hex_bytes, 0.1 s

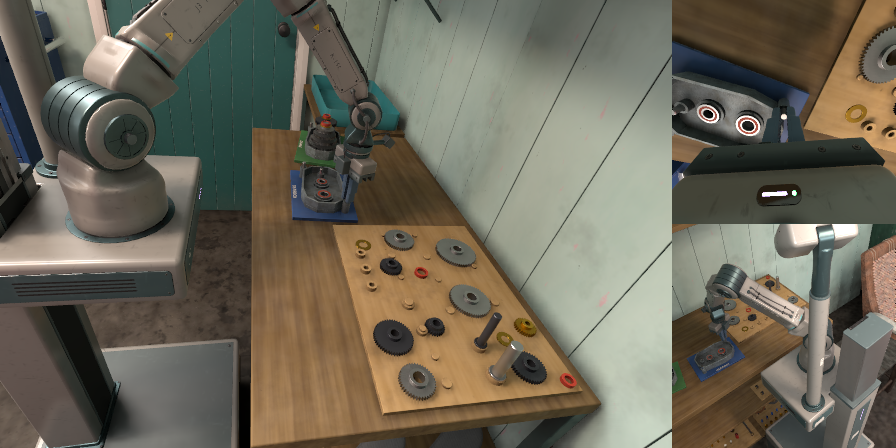R 105 499 802, 0 100 0, 54 0 -84, 8. Base. Camera 1341, 9 59 80, 99 -15 0

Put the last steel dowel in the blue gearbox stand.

8047FF83F800800800FFF800800800
